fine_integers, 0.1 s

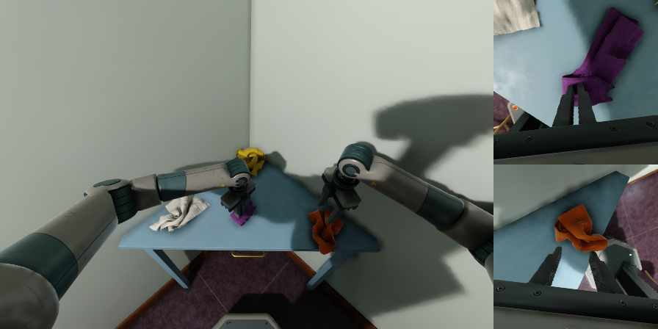R 491 -276 943, 0 0 -100, -98 -21 0, 58. L 546 29 830, 0 1 -100, 73 -68 -1, 9. Base. Head 0 49. Camera 134 -2 1597, 66 0 -75, 0 -100 0
49147,-27588,94320,24376,-19774,18,5778,54552,2891,82958,-28772,-12443,4,854,0,0,0,-2,8480

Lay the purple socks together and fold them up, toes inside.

49148,-27589,94318,24364,-19765,34,5778,55394,1957,83469,-28706,-12561,12,1354,-1,-14,-4,-5,8479
